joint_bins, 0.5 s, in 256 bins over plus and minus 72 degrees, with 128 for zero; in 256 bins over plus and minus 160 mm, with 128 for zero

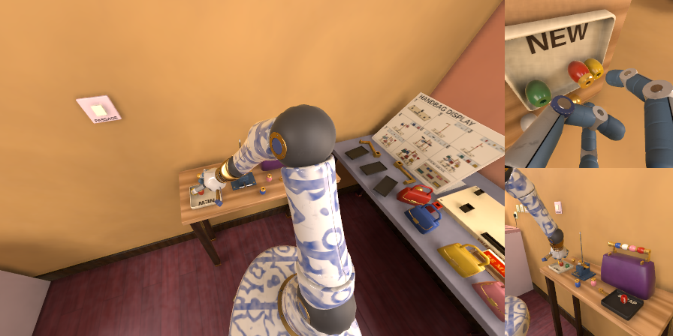R joints -21 28 9 120 88 26 -128, 451 351 57, 18 65 -74, 18 71 68, 43, tips 0 28 102, 27 15 147, -26 15 147. Torso joints 453. Camera 18 150 674, 66 -1 -76, -1 -100 0

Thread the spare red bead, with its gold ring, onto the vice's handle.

128 129 128 128 129 128 127 77 128 128 128 128 128 128 128 128 128 128
